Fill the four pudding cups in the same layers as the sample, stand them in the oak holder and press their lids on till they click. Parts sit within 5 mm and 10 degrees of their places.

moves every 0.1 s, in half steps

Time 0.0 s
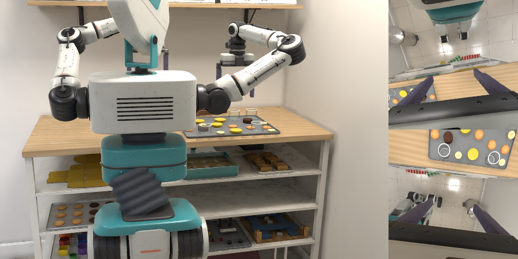C516 R545581676500600500598500519128e585527614 L457567667500600500402500481128e391524639

hold
B500500498
B500500491
B500500482
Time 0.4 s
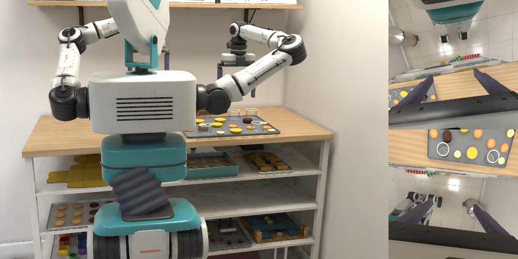C516 R547581675500600500599500517128e585527612 L458567667500600500402500483128e392524640

B501500474
R503500499 B501500466
L502500501 B501500458
B501500450
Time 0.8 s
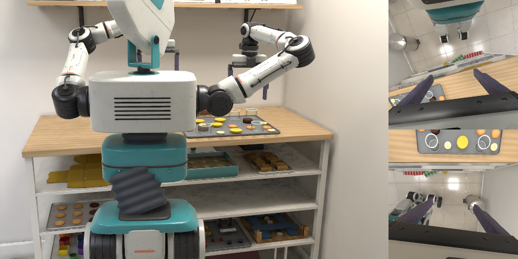C516 R558581665500600500600500506128e589527600 L469567668500600500400500494128e399524647

R501500498 B501500444
B501500438
B501500433
B501500428
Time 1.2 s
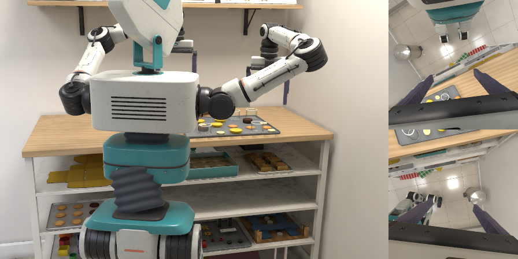C516 R574581645500600500599500486128e591527576 L487567665500600500401500514128e414524658

R501500498 B501500425
L501500498 B501500422
B502500420
B502500419
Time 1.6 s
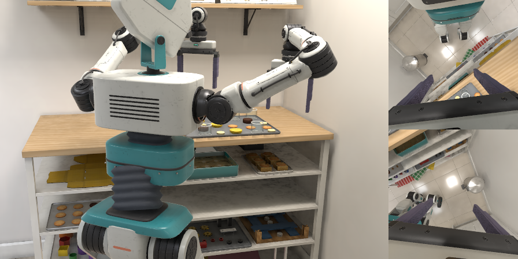C516 R588581616500600500593500462128e588528546 L509567657500600500407500537128e436524668

B502500420
L500500500 B501500421
B501499423
B501499426
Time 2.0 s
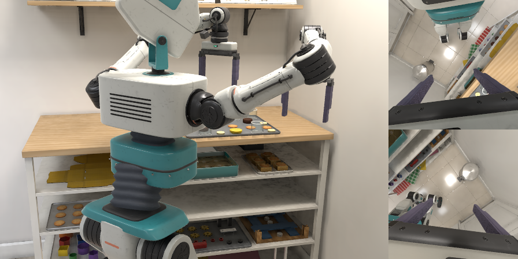C516 R594581585500600500581500441128e578528517 L527567644500600500419500559128e459524673

B502500430
B501500434
B501500440
R500500500 B501500446
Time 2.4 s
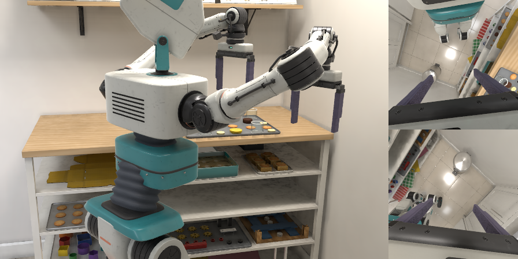C516 R594581560500600500568500426128e563528495 L540567630500600500432500573128e480524672

B501500453
B501500461
R499500502 L499500502 B501500469
B500500477
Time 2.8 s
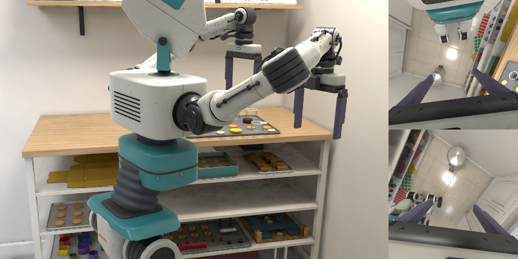C516 R592581546500600500559500419128e553527484 L546567622500600500441500581128e492524669

B500500485
R501500503 L499500502 B500500493
R501500503 L499500502 B506500497
B517500496
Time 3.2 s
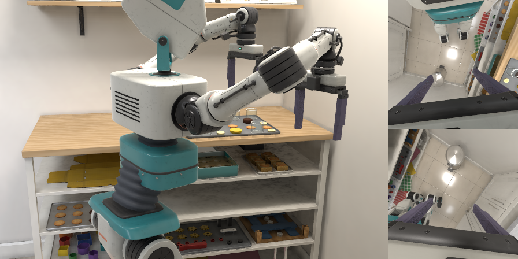C516 R592581544500600500557500418128e551527482 L548567621500600500443500582128e495524669

B530500491
B541500487
B550499484
B557499482
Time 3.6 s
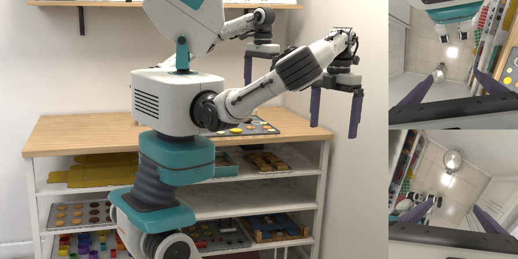C516 R607581549500600500554500416128e561527488 L566567629500600500446500584128e512524678

B561499481
B563499481
B561499481
B557499482
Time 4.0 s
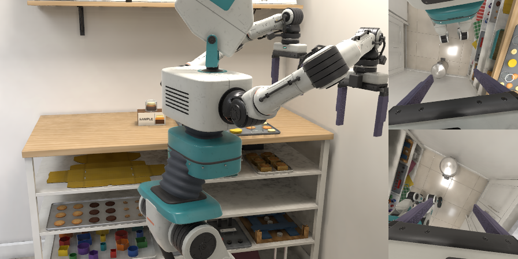C516 R628581556500600500549500413128e579527498 L592568638500600500451500587128e541524690

B550499484
B542499487
B531500490
B519500494
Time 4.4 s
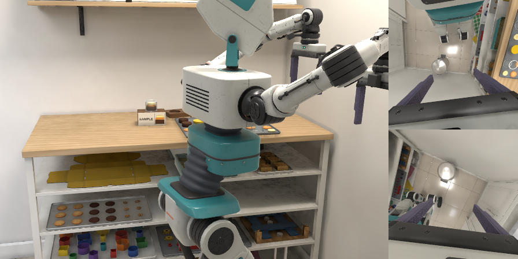C516 R642581560500600500545500411128e592527504 L608568643500600500454500589128e562524697

hold
hold
hold
hold
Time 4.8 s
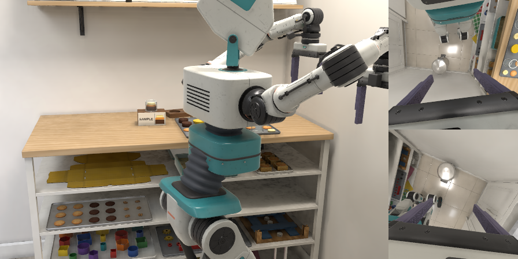C516 R641581560500600500545500411128e592527504 L608567642500600500455500589128e563524698

hold
hold
hold
L480500519499488502460e477484522
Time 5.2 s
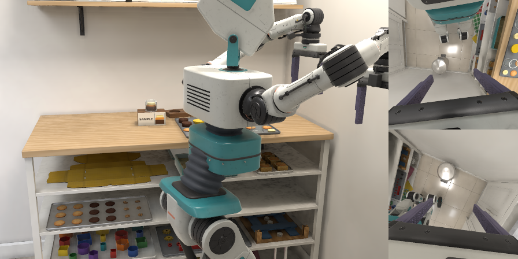C516 R642581560500600500545500411128e593527504 L608568643500600500454500589128e564524698

L459502543498476505460e448468547
L439500562495466506460e433472566
L428500571492460507500e427488579
L424502575492456507460
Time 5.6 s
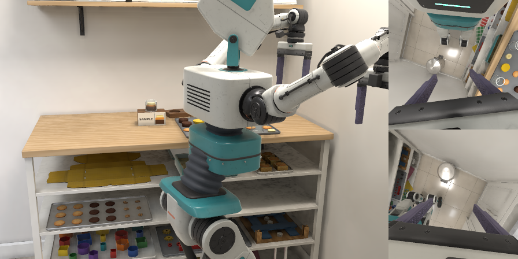C516 R642581560500600500545500411128e593527504 L594568657497600495431501573092e550519712

L424502575494456508460
L424504575493456510477
L424506575491456509500e409524569
L426508576492456507500e401528563
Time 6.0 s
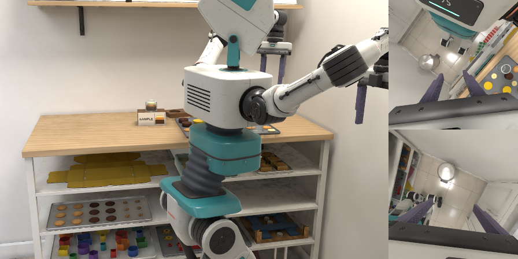C516 R642581560500600500545500411128e593527504 L578569674495599487411501545061e531523729

L427508574491456505500e398536555
L428508575491456505500
L429510578491456505500
L429512578492458503500
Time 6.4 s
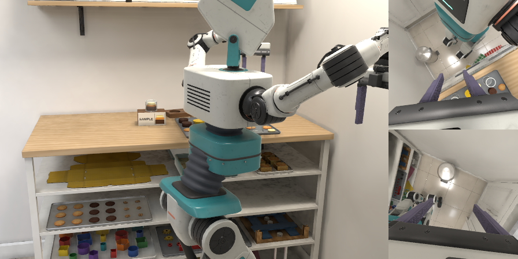C516 R642581560500600500545500411128e593527504 L562571690498598478401501513061e508534740

L430514576492458503500
L432516577492458503500
L435516574493460501500
L454510552496472500500
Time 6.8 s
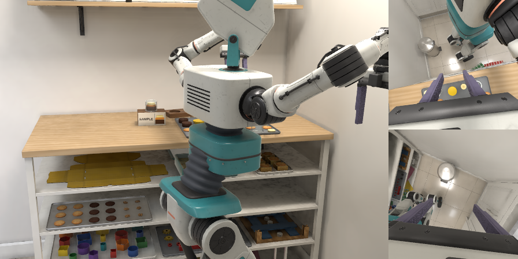C516 R642581560500600500545500411128e593527504 L548575706506596472402501482061e486550743

L476506529499486502500
L488504517501492503500
L489504515500492500500
L486504516498492499500
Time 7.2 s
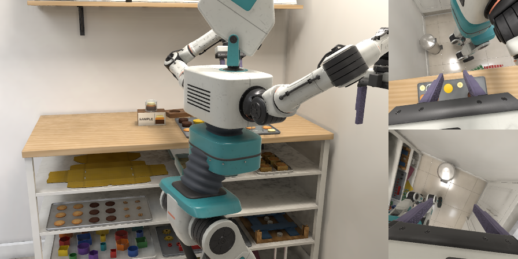C516 R642581560500600500545500411128e593527504 L545576710508596472403501475061e481555743

L486504516498492499500
L489504515500492500500e481508494
L489504515499492502500e479504493
L489502515500492500500e482502492
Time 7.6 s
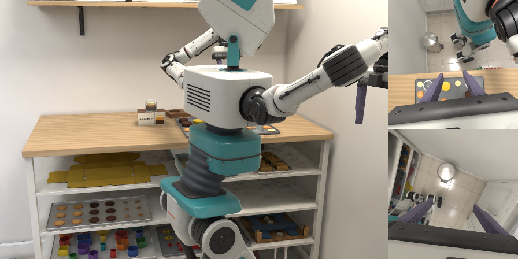C516 R642581560500600500545500411128e593527504 L542577713509595471405500469061e477557742

L489504515498492499500e484508493
L493504510e485506493
Le495500498
hold
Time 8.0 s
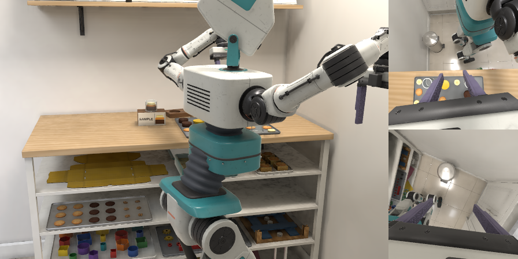C516 R642581560500600500545500411128e593527504 L541577715511595470406500467061e474559741

hold
hold
hold
B497500504
B490500514
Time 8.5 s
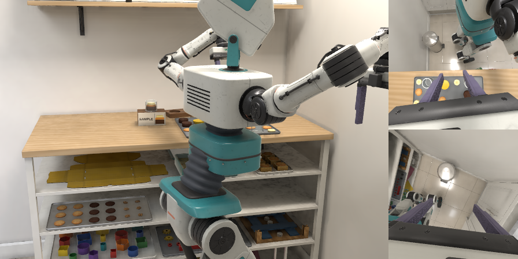C516 R642581560500600500546500411128e593527505 L540577715511595471406500466061e473558740

B481500528
R497498501 L496500500500498500500 B471499541
B463498553
B456497562
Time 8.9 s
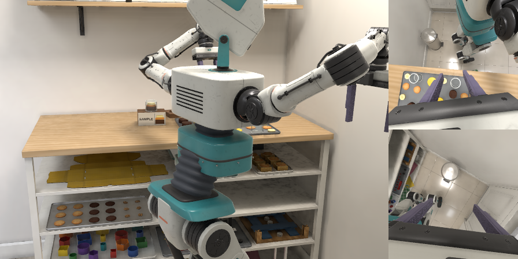C516 R637581569500600500556500417128e595527508 L517577711514595472411500455061e448558728

B452497568
R500500500 B451497571
B452497571
L501500498 B455497567
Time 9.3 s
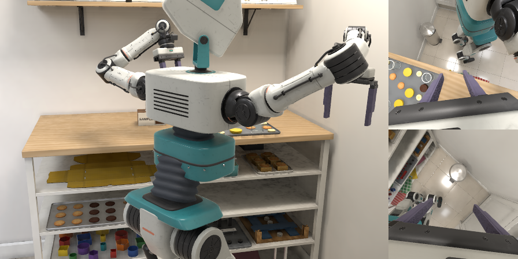C516 R625581584500600500572500431128e597527515 L478577696520595476423500437061e406559698

R500500500 B459497560
B465498550
B473499538
R503502499 B483500525
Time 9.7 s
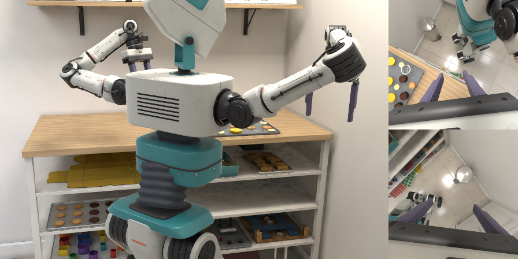C516 R614581592500600500582500443128e597526520 L451577679524595479434500425061e380559670

L503500503 B494500511
R503502499 B506500502
B519500499
B532500500
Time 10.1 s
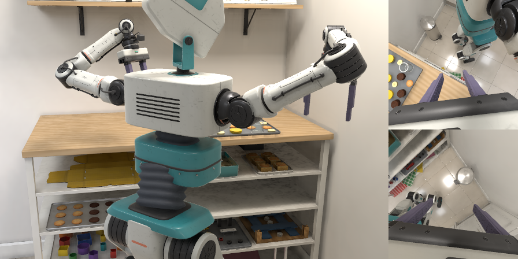C516 R615581595500600500583500445128e600527523 L450577680524595480435500424061e380559670

B543500500
B552500500
B558500501
B560500501
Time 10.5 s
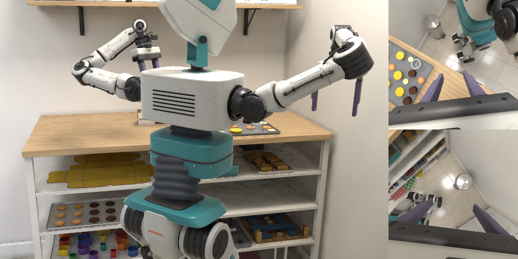C516 R627581614500600500583500445128e612527541 L463577698524595480435500424061e392558688

B559500500
B555500500
B548500501
B538500501
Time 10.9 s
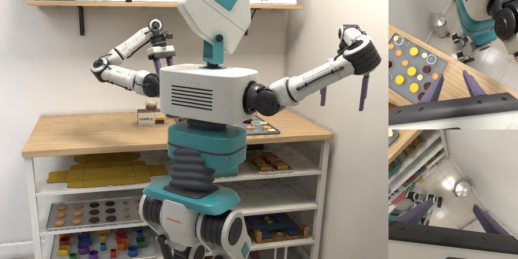C516 R641581635500600500583500445128e625527562 L476577719524595480435500424061e405558708

B525500500
B512500500
hold
hold
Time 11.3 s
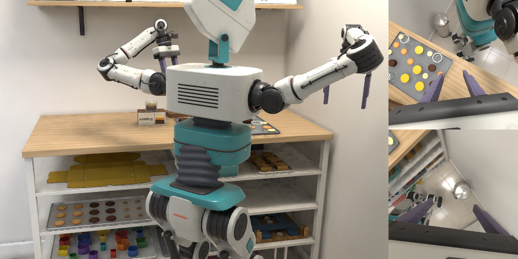C516 R645581641500600500584500445128e629527568 L480577725524595480435500424061e409558714

hold
hold
L506502511501490503500
L511502525503480503500
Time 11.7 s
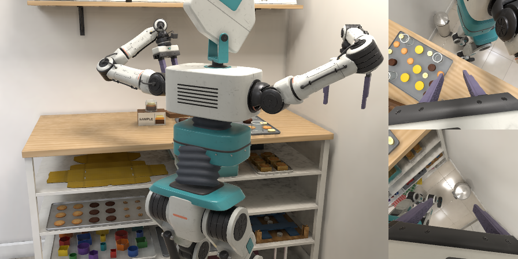C516 R644581640500600500584500445128e629527568 L480577726524595481438500422061e409558714

L515506533504474506500
L517510541505468509500e512484512
L518512543507464510500e515488516
L519514544505464509500e515488516
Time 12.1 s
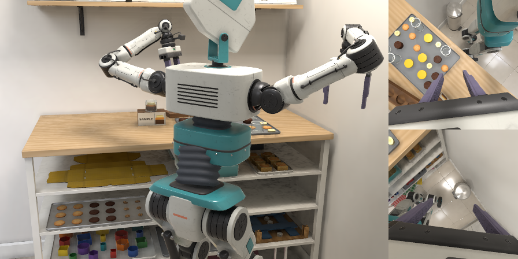C516 R644581640500600500584500445128e629527568 L484579734521597489458499409061e411554716

L519518544505466509500
L519524546505466509500
L517528545502464510500
L515532544502464510500
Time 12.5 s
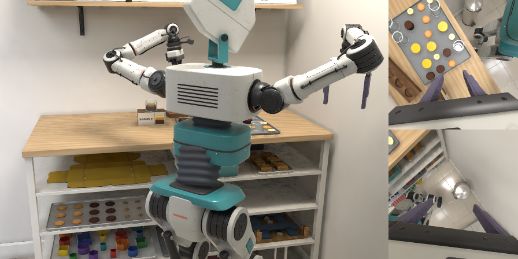C516 R644581640500600500584500445128e629527568 L488584744516599496483499401061e415550719

L513538543502464510500
L514546542502466510500
L514554542500466509500
L514562542500464509500
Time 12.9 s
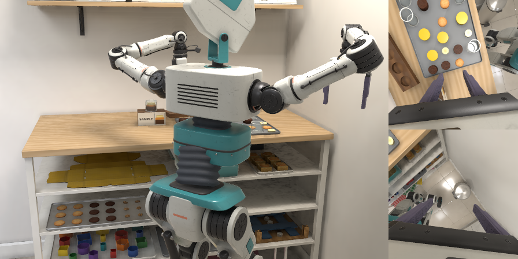C516 R644581640500600500584500445128e629527568 L491594753508600500510499401061e420547723

L514574542500466509500
L511586538498470508500
L510596531499474506500
L507598523500480504500e515528520
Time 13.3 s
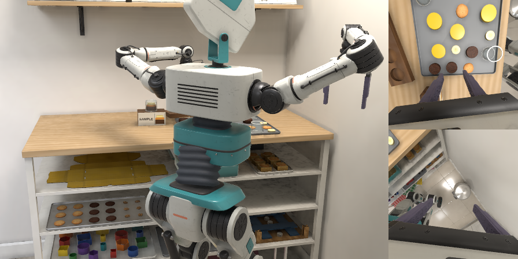C516 R644581640500600500584500445128e629527568 L494613762501600500534500406061e426548728

L505586513499490502500e509532515
L502566505500496500500
L502534501
hold
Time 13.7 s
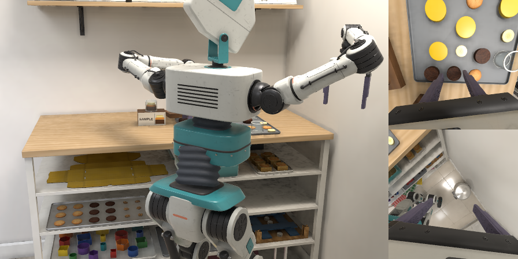C516 R644581640500600500584500445128e629527568 L495627763500600499539500408061e428552731

L500500500
hold
L500502500
L499510497
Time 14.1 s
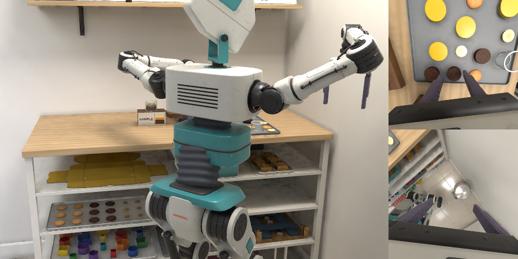C516 R644581640500600500584500445128e629527568 L495628763500600500538500408061e427553731

L497518492
L498520495
L498518499
L500512500
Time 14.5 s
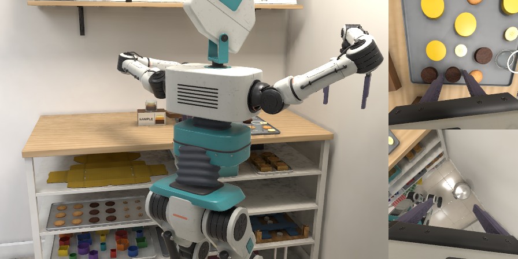C516 R644581640500600500584500445128e629527568 L494632762500600500538500408061e427554731

L500508500
hold
hold
L500500500500500500483
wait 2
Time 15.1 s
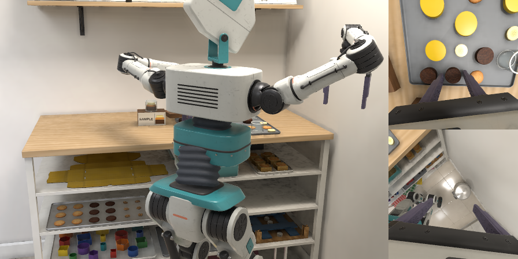C516 R644581640500600500584500445128e629527568 L494633762500600500538500408061e427554731

hold
hold
hold
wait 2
L502482496
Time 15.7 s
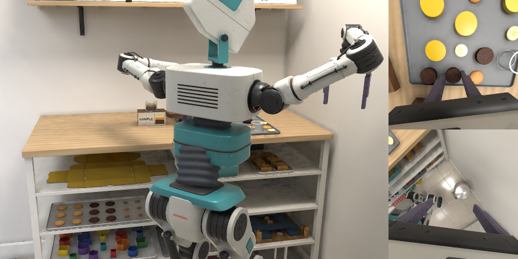C516 R644581640500600500584500445128e629527568 L494633762500600500538500408048e427554731

L504462491
L515456476
L525458459
L536462441
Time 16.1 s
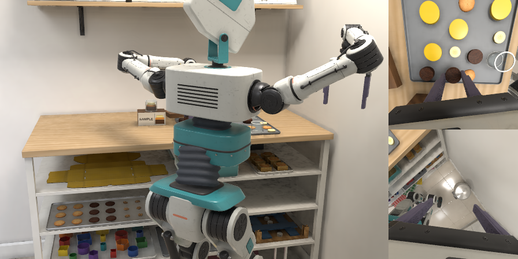C516 R644581640500600500584500445128e629527568 L497624757500600500538500408048e427552730

L542466427e517472506
L546474418e524470509
L548482419e532472512
L541492431e533476510
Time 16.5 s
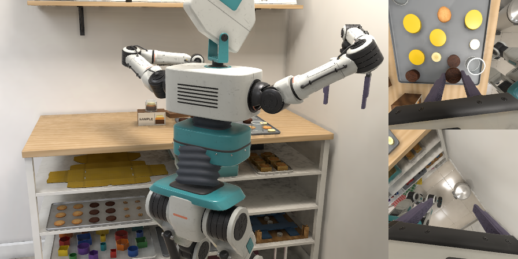C516 R644581640500600500584500445128e629527568 L507618740500600501538501408048e433546732

L530496448
L517498473
hold
hold
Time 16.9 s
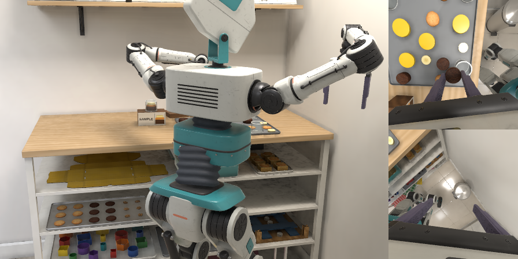C516 R644581640500600500584500445128e629527568 L511618733500600500538500408048e436543733

hold
L510502483
L522502466
L524506462
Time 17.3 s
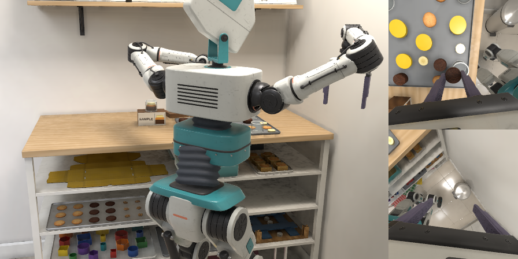C516 R644581640500600500584500445128e629527568 L514618729500600500538500408048e439542734

L521510468
L513518482
L503522493
L500516500
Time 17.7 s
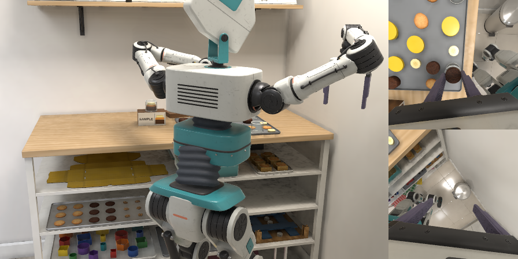C516 R644581640500600500584500445128e629527568 L517622725500600500538500408048e443542736

L499508502500498500514
hold
hold
hold
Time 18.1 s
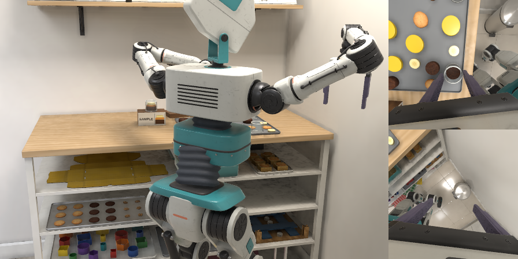C516 R644581640500600500584500445128e629527568 L516623725500600500539500408062e443542736

hold
hold
hold
L498492508500496500500
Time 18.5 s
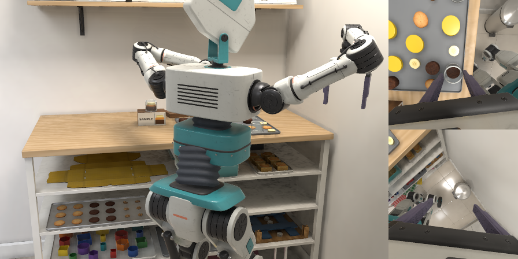C516 R644581640500600500584500445128e629527568 L516623725500600500539500408062e443542736

L499486522500490500500
L497488540500480500500
L496494553500472500500e491500496
L494498561500468500500e493500497
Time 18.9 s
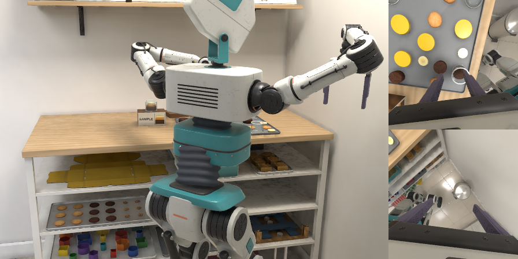C516 R644581640500600500584500445128e629527568 L516620733500600500552500415062e441542735

L495500559500468500500e496504500
L494508546502476501500e499504502
L497516531502484501500
L499530517
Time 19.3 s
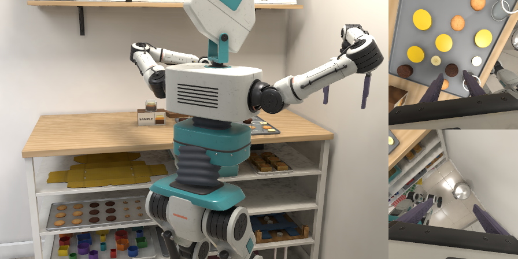C516 R644581640500600500584500445128e629527568 L515622743500600500567500426062e441543736

L499540506
L500528500
hold
hold
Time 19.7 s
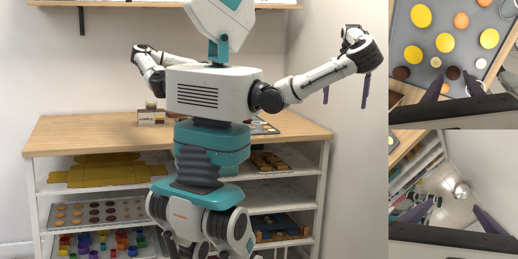C516 R644581640500600500584500445128e629527568 L515628744500600500568500426062e442545737

hold
L500510500500498500500
L500520500
L500522500
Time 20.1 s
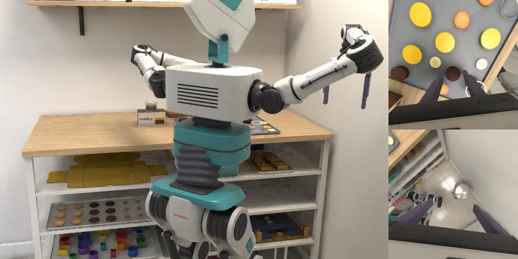C516 R644581640500600500584500445128e629527568 L515630744500600500568500427062e442546737

L500518500
L500512500
L500506500
hold
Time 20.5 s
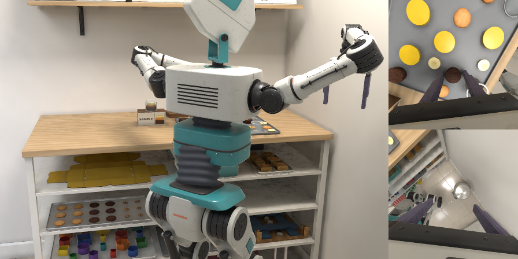C516 R644581640500600500584500445128e629527568 L515632744500600500568500427062e442547737

hold
L500500500500500500483
hold
hold
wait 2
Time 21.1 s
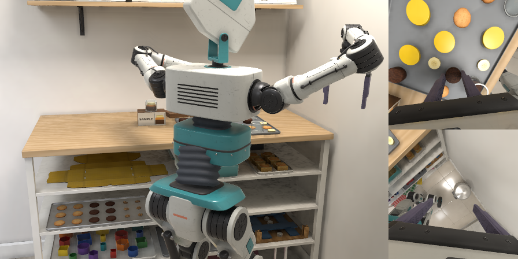C516 R644581640500600500584500445128e629527568 L515633744500600500568500427048e442547737

hold
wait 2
L504484500
L513466500
L535460496
